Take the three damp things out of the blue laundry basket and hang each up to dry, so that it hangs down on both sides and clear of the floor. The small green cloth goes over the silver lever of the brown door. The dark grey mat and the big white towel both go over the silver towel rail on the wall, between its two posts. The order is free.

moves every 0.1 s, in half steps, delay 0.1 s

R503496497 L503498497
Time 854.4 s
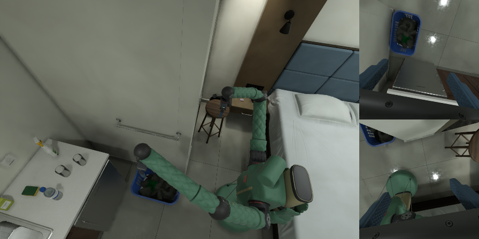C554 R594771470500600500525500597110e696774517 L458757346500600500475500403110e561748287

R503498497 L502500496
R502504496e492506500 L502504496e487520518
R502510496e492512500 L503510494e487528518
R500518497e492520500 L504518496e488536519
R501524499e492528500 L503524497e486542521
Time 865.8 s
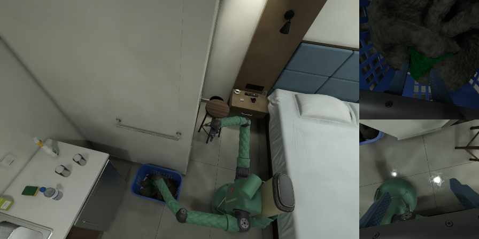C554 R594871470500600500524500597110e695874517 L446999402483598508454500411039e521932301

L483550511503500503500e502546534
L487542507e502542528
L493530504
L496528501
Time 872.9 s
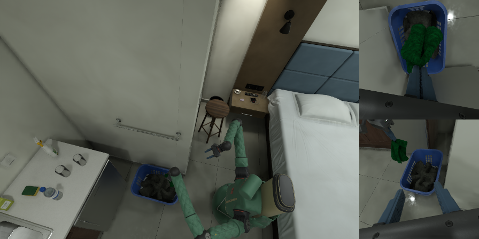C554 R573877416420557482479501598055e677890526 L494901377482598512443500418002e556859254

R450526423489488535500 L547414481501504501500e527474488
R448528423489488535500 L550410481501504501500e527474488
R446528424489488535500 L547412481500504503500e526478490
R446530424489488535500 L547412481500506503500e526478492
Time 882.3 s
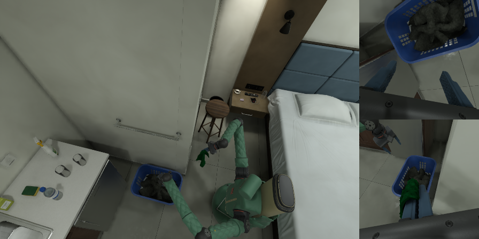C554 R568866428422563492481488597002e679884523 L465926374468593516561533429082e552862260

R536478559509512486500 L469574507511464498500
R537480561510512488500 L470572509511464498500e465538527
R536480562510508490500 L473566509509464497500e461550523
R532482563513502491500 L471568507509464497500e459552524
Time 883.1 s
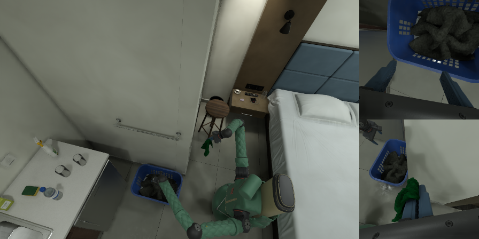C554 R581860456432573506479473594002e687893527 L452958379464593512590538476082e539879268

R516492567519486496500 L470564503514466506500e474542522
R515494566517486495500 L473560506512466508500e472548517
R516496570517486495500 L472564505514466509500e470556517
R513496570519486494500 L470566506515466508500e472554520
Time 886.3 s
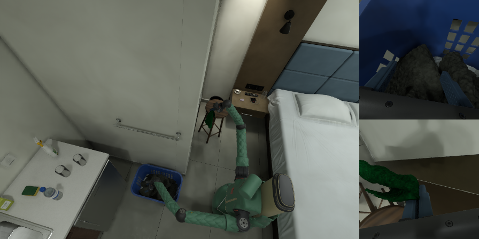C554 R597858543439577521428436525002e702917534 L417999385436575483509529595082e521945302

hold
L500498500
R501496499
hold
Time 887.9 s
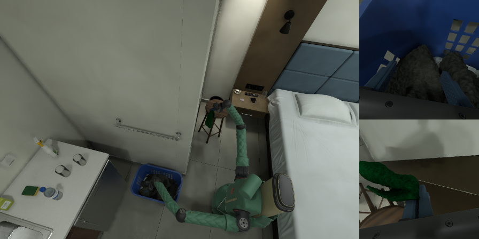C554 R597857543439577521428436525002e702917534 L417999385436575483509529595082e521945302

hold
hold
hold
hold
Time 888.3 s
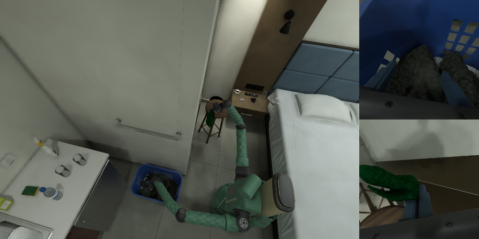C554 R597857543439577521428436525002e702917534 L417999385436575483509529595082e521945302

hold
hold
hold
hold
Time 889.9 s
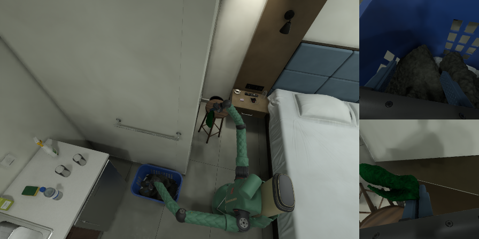C554 R597857543439577521428436525002e702917534 L417999385436575483509529595082e521945302

hold
hold
hold
hold
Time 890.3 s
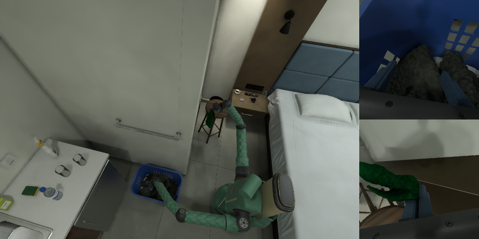C554 R597857543439577521428436525002e702917534 L417999385436575483509529595082e521945302

hold
hold
hold
hold
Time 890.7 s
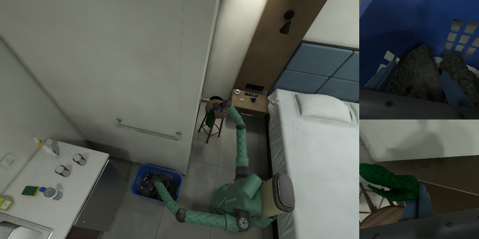C554 R597857543439577521428436525002e702917534 L417999385436575483509529595082e521945302

hold
hold
hold
hold
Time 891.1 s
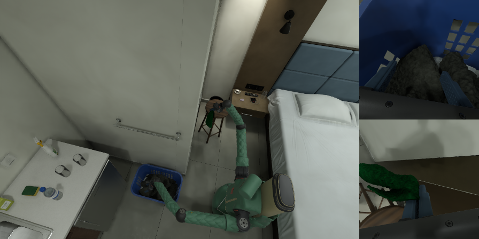C554 R597857543439577521428436525002e702917534 L417999385436575483509529595082e521945302

hold
hold
hold
hold
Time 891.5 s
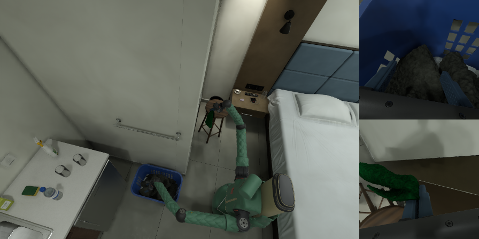C554 R597857543439577521428436525002e702917534 L417999385436575483509529595082e521945302

hold
hold
hold
hold
L487506498503502500487
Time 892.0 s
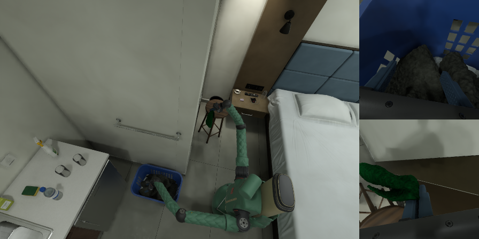C554 R597857543439577521428436525002e702917534 L417999385436575483509529595082e521945302

L473518498507504499500
L461530496510506499500
L452532495511508500500
L448536494513508499500
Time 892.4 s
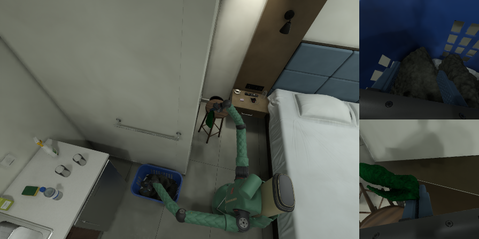C554 R597857543439577521428436525002e702917534 L410999385436576489512524596069e521953303

L448536494513508499500
L461534496510506499500
L472534496506504500500
L480528499504502502500
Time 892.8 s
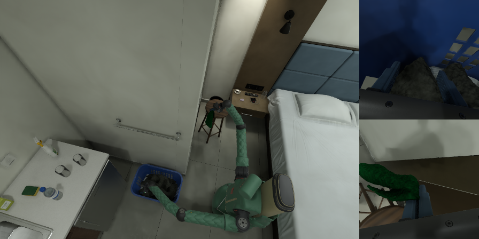C554 R597858543439577521428436525002e702917534 L401999384437578498517516597069e523963307

L487528498
L494524500
L497524500
L496520498
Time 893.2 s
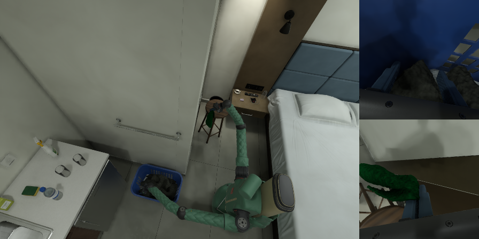C554 R597857543439577521428436525002e702917534 L398999384437578499517515597069e524969311

L496518496
L497516497
hold
hold
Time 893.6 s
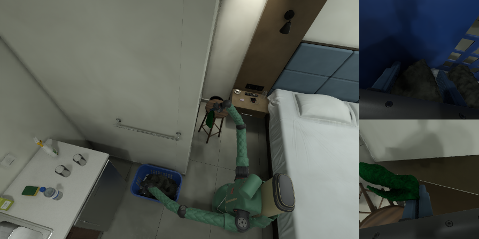C554 R597858543439577521428436525002e702917534 L397999384437577499517516597069e525972314

hold
hold
hold
hold
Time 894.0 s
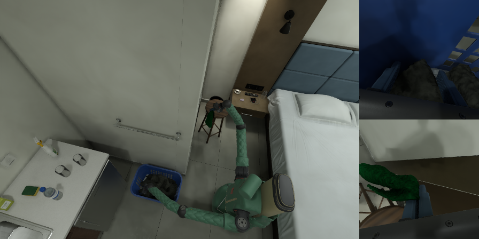C554 R597857543439577521428436525002e702917534 L397999384437577499517516597068e525972314

hold
hold
hold
hold
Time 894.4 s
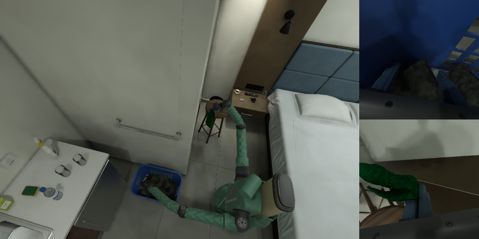C554 R597857543439577521428436525002e702917534 L397999384437577499517515597068e525972314

hold
hold
hold
hold
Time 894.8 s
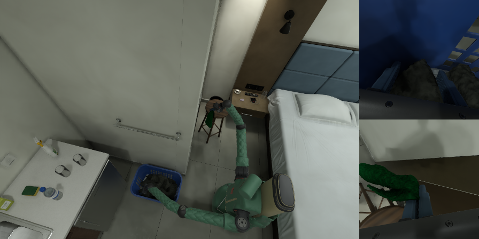C554 R597857543439577521428436525002e702917534 L397999384437577499517515597068e525972313

hold
hold
L503500497500500500460
L503502497500500500460
L503502497501500499460
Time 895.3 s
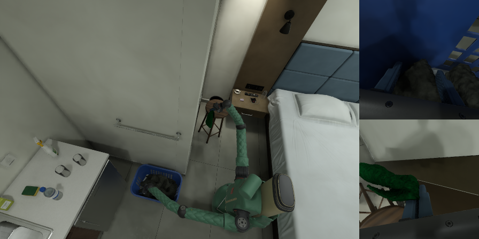C554 R597857543439577521428436525002e702917534 L397999383437577499517516597041e525973313

L503498500501500499490
L503496500500500500490
L501496501501500501490
L503496500501500501490
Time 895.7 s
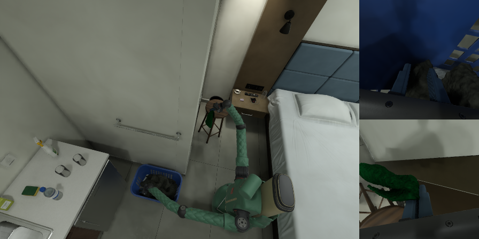C554 R597857543439577521428436525002e702917534 L397999384437578499517515597014e525973313

L501496499500500500493
L501494499500502500493
L503496500500500500493
L501496499500500500495
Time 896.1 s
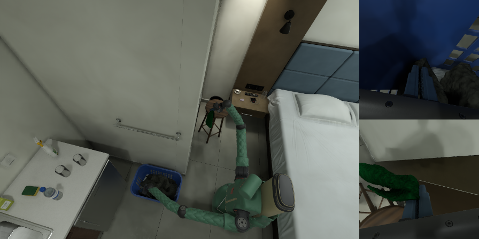C554 R597857543439577521428436525002e702917534 L397999383437578499518515597005e525973313

hold
hold
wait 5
L503494500
hold
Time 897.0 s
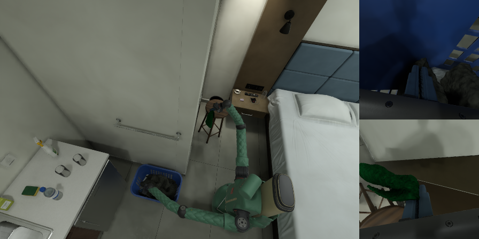C554 R597858543439577521428436525002e702917534 L398999384437578499518515597004e525973313

hold
hold
L508478500504498502500
L513454502507496502500
L518430502508496503500
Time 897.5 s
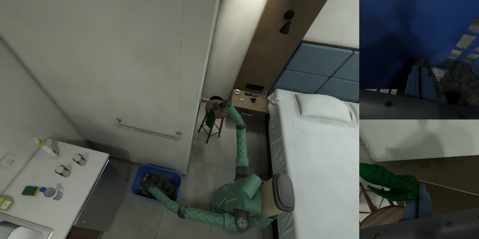C554 R596858543439577521428436525002e702917534 L398999384436577500517513598004e524968309

L523422504510496502500
L523416504513494502500e487440460
L522418506513494502500
L524416505513494502500
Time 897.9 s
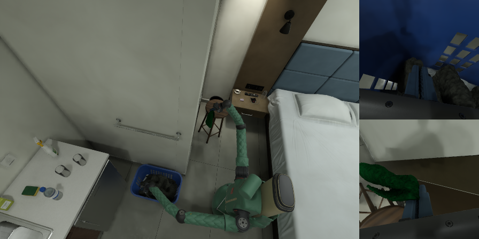C554 R597858543439577521428436525002e702918534 L403999385435576504513506599004e521954298

L523414504513494502500
L523408504511496503500
L525406504508498503500
L530398505504500504500e503444470
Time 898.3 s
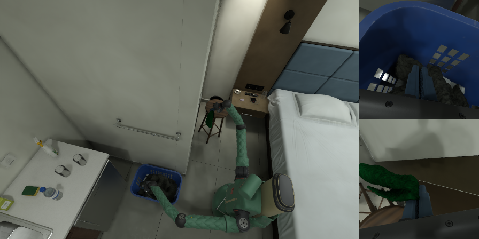C554 R597857543439577521428436525002e702917534 L408999386433574507510499600004e520942288

L532390505503504506500e504438469
L535386506503506506500e507436466
L535386503503506506500e507438472
L534390504500506506500
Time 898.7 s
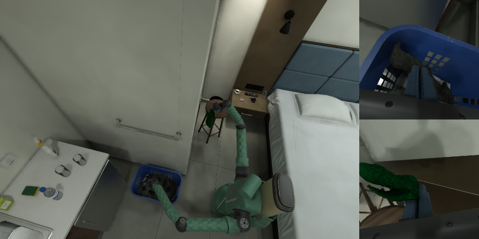C554 R597857543439577521428436525002e702918534 L415999387430571511513498599004e521926280

R501496499 L534388504500506506500
L535388506500506506500
L535388503501506507500e514446479
L535388503503506506500e515446481
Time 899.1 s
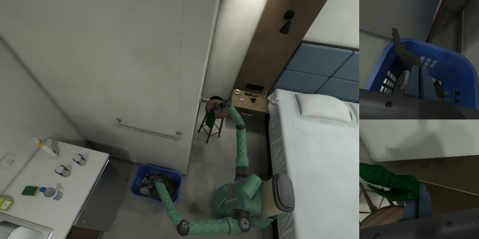C554 R597857543439577521428436525002e702917534 L422982388428568513517499599004e524913273

L537384504501506504500e515448486
L535388503500506506500e515452489
L534386504501506507500e516452491
L532384503501506507500e517454489
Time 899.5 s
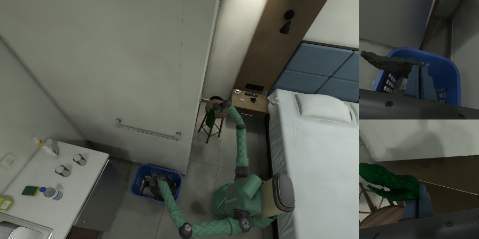C554 R597857543439577521428436525002e702918534 L430959389425564516521499598004e528901268

L531384504500506506500e519456491
L527384502501506507500e519458494
L521384502503506509500e519460494
L518380502504508510500e517462492
